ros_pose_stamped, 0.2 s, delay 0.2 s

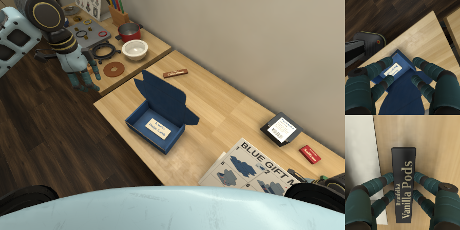R 133 -478 23, -3 2 -100, 70 -71 -4, 27, tips 18 -20 130, 19 24 131, -19 24 131, -19 -20 130. L 460 270 316, 0 0 -100, 99 14 0, 32, tips 18 24 131, 19 -24 131, -19 -23 132, -19 24 132. Base. Head 0 60. Camera 119 -2 694, 49 0 -87, -1 -100 0
right_pose: {position: {x: 0.1331, y: -0.4779, z: 0.0228}, orientation: {x: -0.925, y: -0.379, z: 0.009, w: 0.016}}
right_gripper: {position: 0.0273}
right_thumb: {thumb_x: 0.0181, thumb_y: -0.0196, thumb_z: 0.1297}
right_index: {index_x: 0.0186, index_y: 0.0238, index_z: 0.1307}
right_middle: {middle_x: -0.0186, middle_y: 0.0237, middle_z: 0.1310}
right_ring: {ring_x: -0.0186, ring_y: -0.0199, ring_z: 0.1305}
left_pose: {position: {x: 0.4599, y: 0.2698, z: 0.3164}, orientation: {x: -0.655, y: -0.756, z: 0.001, w: 0.002}}
left_gripper: {position: 0.0317}
left_thumb: {thumb_x: 0.0185, thumb_y: 0.0242, thumb_z: 0.1310}
left_index: {index_x: 0.0186, index_y: -0.0237, index_z: 0.1313}
left_middle: {middle_x: -0.0186, middle_y: -0.0234, middle_z: 0.1316}
left_ring: {ring_x: -0.0186, ring_y: 0.0242, ring_z: 0.1316}
base: {forward: 0.0000, left: 0.0000, turn_left: 0.000}
head: {pan: -0.008, tilt: 1.055}

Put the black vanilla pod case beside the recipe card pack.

right_pose: {position: {x: 0.1327, y: -0.4775, z: 0.0545}, orientation: {x: -0.925, y: -0.379, z: 0.009, w: 0.015}}
right_gripper: {position: 0.0127}
right_thumb: {thumb_x: 0.0182, thumb_y: 0.0057, thumb_z: 0.1174}
right_index: {index_x: 0.0186, index_y: -0.0169, index_z: 0.1078}
right_middle: {middle_x: -0.0186, middle_y: -0.0177, middle_z: 0.1072}
right_ring: {ring_x: -0.0186, ring_y: 0.0181, ring_z: 0.1075}
left_pose: {position: {x: 0.4593, y: 0.2705, z: 0.3165}, orientation: {x: -0.655, y: -0.756, z: 0.001, w: 0.002}}
left_gripper: {position: 0.0318}
left_index: {index_x: 0.0186, index_y: -0.0235, index_z: 0.1313}
left_middle: {middle_x: -0.0186, middle_y: -0.0235, middle_z: 0.1315}
left_ring: {ring_x: -0.0186, ring_y: 0.0242, ring_z: 0.1315}
